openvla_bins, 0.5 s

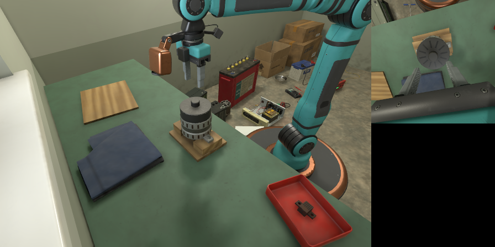R 28 -145 663, 7 76 64, 59 49 -64, 60. Base. Camera 1391, -7 -76 -64

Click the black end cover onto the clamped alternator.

done
